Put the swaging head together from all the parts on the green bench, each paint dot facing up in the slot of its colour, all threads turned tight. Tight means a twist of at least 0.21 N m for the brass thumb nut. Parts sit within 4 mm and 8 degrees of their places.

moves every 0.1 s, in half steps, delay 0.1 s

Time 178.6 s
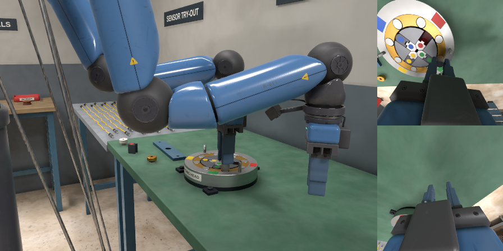C513 R559561388500600500468500405031e481518382 L523564436500600500522500402019e446510460

L500522500
L500518500
L500512500
hold
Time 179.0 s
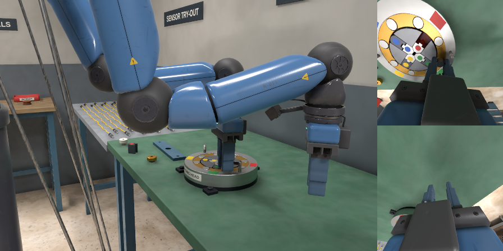C513 R559561388500600500468500405031e481518382 L523568436500600500522500402019e446510460

hold
hold
L500500500500500500510
hold
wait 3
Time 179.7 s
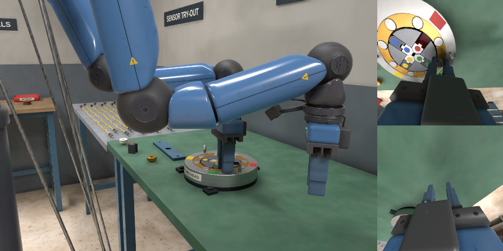C513 R559561388500600500468500405031e481518382 L523569436500600500522500402019e446510460

hold
hold
hold
L496492502
L492480506500496500500
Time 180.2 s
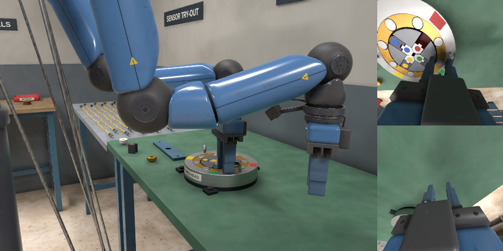C513 R559561388500600500468500405031e481518382 L523569436500600500522500402029e446510460

L483480517500480500500
L465490534500462500500
L446498553500444500507
L426500570499424502500
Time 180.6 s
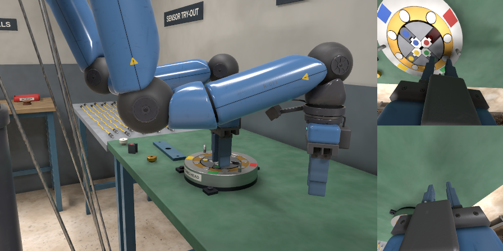C513 R559561388500600500468500405031e481518382 L519565440501600500536500407029e442513462

L415500580499412502500
L412500583502408501500
L411500584502406501500
L411500584502406501500
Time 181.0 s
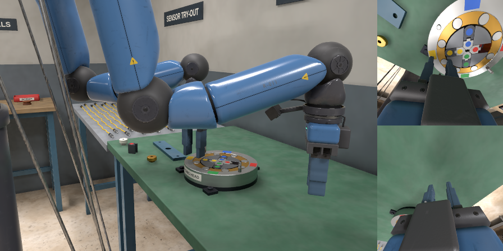C513 R559561388500600500468500405031e481518382 L501565456500600500584500446036e423518469

L411502584502406501500
L412502585500406500500
L412500585500406500500
L411500584502406501500
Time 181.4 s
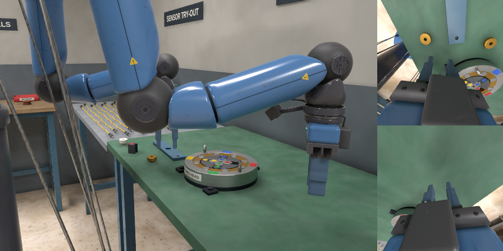C513 R559561388500600500468500405031e481518382 L481565475500600499599500516036e402519471

L412500583502408501500
L415502582502410501500
L424502575502418501500
L439502561502434501500
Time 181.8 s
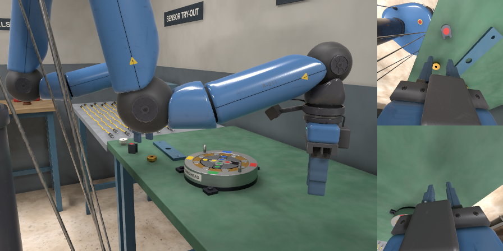C513 R559560388500600500468500405031e481518382 L462565493501600499565500576036e389517463

L458504543503454503500
L476510524503474503500
L490510512502490501500
hold
